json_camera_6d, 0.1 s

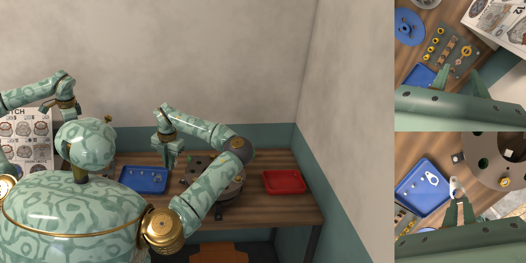R -104 124 1362, 0 84 54, 87 27 -41, 13. L -473 5 1420, -2 83 55, -45 -50 74, 44. Base. Camera 991, 2 -84 -55
{"right": {"position": [-0.104, 0.124, 1.362], "rotation": [0.490, -0.468, 0.736, 0.872, 0.265, -0.412], "gripper": 0.013}, "left": {"position": [-0.473, 0.005, 1.420], "rotation": [-0.891, 0.240, -0.386, -0.454, -0.499, 0.738], "gripper": 0.044}, "base": [0.000, 0.000, 0.000]}

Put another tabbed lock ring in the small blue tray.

{"right": {"position": [-0.156, 0.110, 1.392], "rotation": [0.197, -0.531, 0.824, 0.980, 0.113, -0.162], "gripper": 0.000}, "left": {"position": [-0.473, 0.005, 1.419], "rotation": [-0.891, 0.239, -0.386, -0.454, -0.500, 0.738], "gripper": 0.044}, "base": [0.000, 0.000, -0.001]}
